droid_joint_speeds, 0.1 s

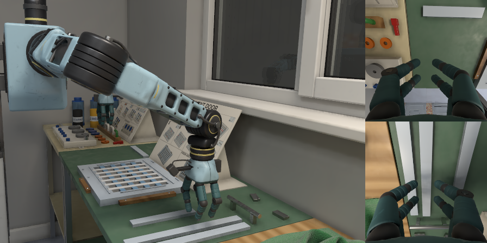R joints 52 88 -78 106 81 -65 -70, 371 -442 54, 0 0 -100, 1 100 0, 30, tips 19 -23 131, 19 23 131, -19 24 131, -19 -23 131. L joints 86 92 -100 125 -98 79 -57, 353 373 137, 0 1 -100, 0 -100 -1, 21, tips 19 19 131, 19 -19 131, -19 -19 131, -19 19 131. Torso joints 687. Base. Camera -47 -1134 421, 46 87 -18, 89 -46 3

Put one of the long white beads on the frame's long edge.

[-0.05, -0.06, -0.04, -0.05, -0.05, 0.09, 0.02, 0.73, 0.000, 0.000, 0.000, 0.000, 0.000, 0.000, 0.000, 0.000, 0.000, 0.000, 0.000, 0.000, 0.00, 0.00, 0.00, 0.00, 0.00, 0.00, 0.00, 0.81, 0.000, 0.000, 0.000, 0.000, 0.000, 0.000, 0.000, 0.000, 0.000, 0.000, 0.000, 0.000, 0.000, 0.000, 0.000, 0.00]
